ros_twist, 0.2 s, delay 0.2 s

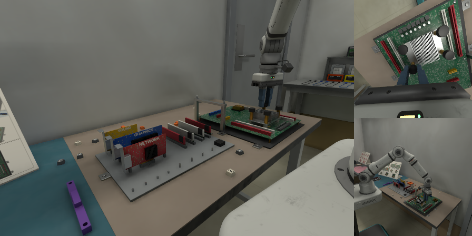R 497 -403 80, 0 0 -100, 21 98 0, 22. Base. Camera 83 274 268, 81 -50 -32, -54 -84 -3

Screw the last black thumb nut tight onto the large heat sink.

twist: {linear: {x: 0.000, y: 0.000, z: 0.000}, angular: {x: 0.00, y: 0.00, z: -0.04}}
gripper: {position: 0.037}
cmd_vel: {linear: {x: 0.000, y: 0.000}, angular: {z: 0.00}}
